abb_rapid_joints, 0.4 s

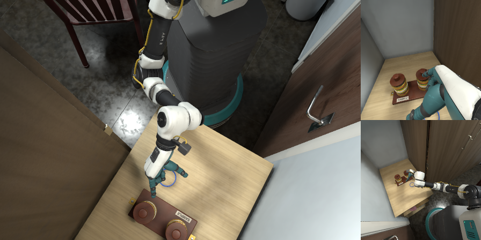R joints 20 30 115 -5 -91 97, 526 -433 193, 66 9 -75, 13 -99 -1, 71, tips 15 -13 123, 15 103 125, 7 44 74, -10 41 66, -22 39 59. Torso joints 327. Base. Camera 555 -416 1080, -22 11 -97, 41 91 1
MoveAbsJ [19.6,29.8,115.3,-4.7,-91.0,97.2], vmax, fine, tool0;
g_MoveTo 71.0;
Set_thumb [15.2,-12.6,122.6];
Set_index [15.2,103.3,124.5];
Set_middle [6.6,43.6,74.3];
Set_ring [-10.0,40.6,65.7];
Set_little [-21.7,39.2,59.5];
Set_torso [326.9];
Set_base [0.0,0.0,0.0];

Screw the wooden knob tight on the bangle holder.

MoveAbsJ [17.3,29.6,117.6,-5.8,-88.9,100.0], vmax, fine, tool0;
Set_thumb [15.3,-13.1,122.6];
Set_index [15.2,105.2,124.1];
Set_middle [6.6,43.6,74.0];
Set_ring [-10.0,40.4,65.9];
Set_little [-21.6,39.2,59.6];
